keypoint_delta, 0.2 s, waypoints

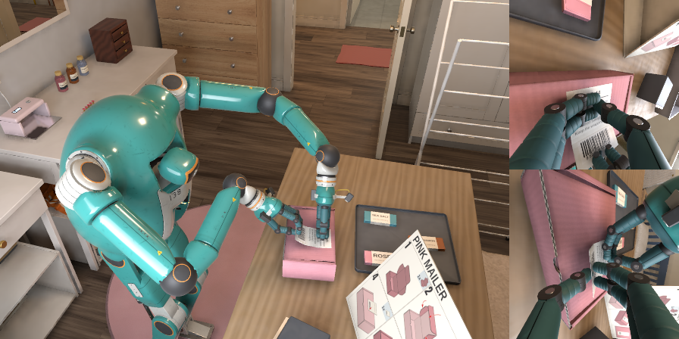R 102 954 915, 74 66 -10, 66 -75 -9, 0, tips 0 -10 147, 12 6 144, -12 6 144. L 182 974 913, -7 82 -56, -11 -57 -82, 0, tips 0 7 145, 12 1 144, -12 0 143. Base. Camera 1061, -1 62 78, 100 2 0

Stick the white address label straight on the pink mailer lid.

R509489498491509502500500501t500496500i500505500m500505500 L500512501499500501499500501t500495499i500496501m500494502 B500500500
